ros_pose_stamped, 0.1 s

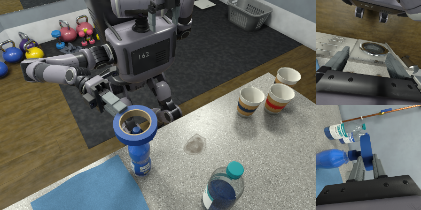R 581 -347 1168, 97 25 0, 0 1 100, 24. L 279 -15 1188, 0 0 -100, 0 100 0, 94. Camera 950 -457 1618, -56 34 -75, 53 85 -1
right_pose: {position: {x: 0.5815, y: -0.3471, z: 1.1679}, orientation: {x: 0.431, y: 0.562, z: 0.557, w: 0.434}}
right_gripper: {position: 0.0244}
left_pose: {position: {x: 0.2791, y: -0.0152, z: 1.1882}, orientation: {x: -0.001, y: 1.000, z: -0.001, w: 0.001}}
left_gripper: {position: 0.0940}

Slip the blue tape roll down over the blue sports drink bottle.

right_pose: {position: {x: 0.5797, y: -0.3458, z: 1.1366}, orientation: {x: 0.431, y: 0.562, z: 0.557, w: 0.433}}
right_gripper: {position: 0.0003}
left_pose: {position: {x: 0.2790, y: -0.0152, z: 1.1883}, orientation: {x: -0.001, y: 1.000, z: -0.001, w: 0.001}}
